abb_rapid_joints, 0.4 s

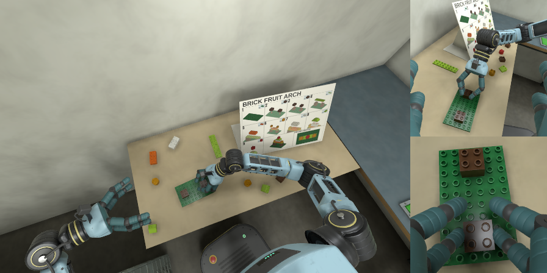R joints 35 36 -51 109 -114 66 -116, 450 -17 824, 14 61 -78, 98 -22 0, 20, tips 19 -18 131, 19 18 131, -19 21 132, -19 -21 132. L joints 33 53 -6 102 -52 85 -130, 449 194 1114, 3 -96 -27, -98 -9 20, 112, tips 19 66 131, 19 -66 131, -19 -66 131, -19 66 131. Torso joints 647. Base. Camera 256 61 1708, 39 -22 -89, -54 -84 -3
T_ROB_R: MoveAbsJ [34.7,36.1,-50.5,108.8,-113.8,66.3,-116.4], vmax, fine, tool0;
T_ROB_R: g_MoveTo 19.9;
T_ROB_R: Set_thumb [18.6,-18.2,130.8];
T_ROB_R: Set_index [18.6,17.9,130.8];
T_ROB_R: Set_middle [-18.6,20.9,131.5];
T_ROB_R: Set_ring [-18.6,-21.1,131.6];
T_ROB_L: MoveAbsJ [33.3,52.7,-5.6,102.1,-52.1,85.2,-129.7], vmax, fine, tool0;
T_ROB_L: g_MoveTo 111.7;
T_ROB_L: Set_thumb [18.6,66.1,131.0];
T_ROB_L: Set_index [18.6,-66.2,131.0];
T_ROB_L: Set_middle [-18.6,-66.2,131.0];
T_ROB_L: Set_ring [-18.6,66.2,131.0];
Set_torso [647.5];
Set_base [0.0,0.0,0.0];

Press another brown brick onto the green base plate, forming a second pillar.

T_ROB_R: MoveAbsJ [34.0,35.4,-51.4,107.0,-114.5,64.8,-117.6], vmax, fine, tool0;
T_ROB_R: Set_index [18.6,18.1,130.7];
T_ROB_R: Set_middle [-18.6,-5.2,120.5];
T_ROB_R: Set_ring [-18.6,6.0,120.6];
T_ROB_L: MoveAbsJ [33.5,52.6,-5.8,101.9,-52.2,85.3,-129.7], vmax, fine, tool0;
